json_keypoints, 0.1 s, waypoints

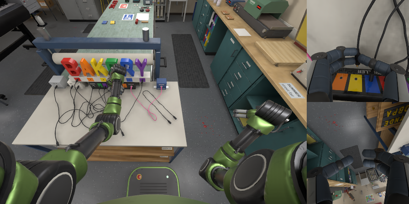R 423 -486 162, 49 11 -86, 11 98 19, 18, tips 0 -18 130, 12 17 130, -12 17 130. L 683 276 35, -2 -5 -100, 6 100 -5, 2, tips 0 9 125, 12 -10 130, -12 -10 131. Base. Head 0 55. Camera 106 -1 747, 57 0 -82, 0 -100 0
{"right": {"points": [364.0, -500.2, 265.4, 421.0, -504.8, 158.2, 425.0, -468.0, 165.4], "thumb": [0.0, -17.9, 129.6], "index": [11.5, 16.9, 130.2], "middle": [-11.5, 16.9, 130.0]}, "left": {"points": [685.4, 281.2, 154.8, 683.9, 286.3, 34.4, 682.6, 264.8, 35.4], "thumb": [0.0, 8.6, 124.9], "index": [11.5, -9.7, 129.6], "middle": [-11.5, -10.4, 130.7]}, "base": [0.0, 0.0, 0.000], "head": [-0.001, 0.960]}

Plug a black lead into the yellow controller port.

{"right": {"points": [364.7, -499.7, 266.0, 420.9, -504.6, 158.4, 425.0, -467.5, 165.6], "thumb": [0.0, -18.0, 129.4], "index": [11.5, 17.6, 130.3], "middle": [-11.5, 17.6, 130.2]}, "left": {"points": [685.6, 281.2, 154.7, 684.1, 285.5, 34.4, 682.8, 265.5, 35.3], "thumb": [0.0, -7.0, 114.2], "index": [11.5, 5.4, 119.6], "middle": [-11.5, 7.7, 119.5]}, "base": [0.0, -0.2, 0.000]}
